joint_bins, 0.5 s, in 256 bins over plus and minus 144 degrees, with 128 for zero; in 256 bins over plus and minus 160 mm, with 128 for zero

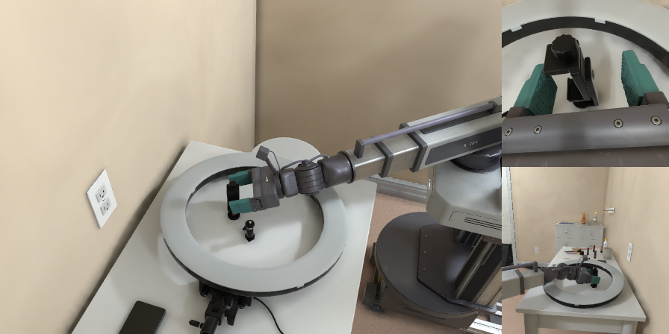R joints -40 71 70 -52 -24 -125, 632 406 827, 91 34 -25, 35 -94 0, 75. Torso joints 403. Camera 379 1099 1680, 21 -67 -72, -95 -30 1

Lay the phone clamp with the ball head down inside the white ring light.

128 128 128 128 128 128 203 163
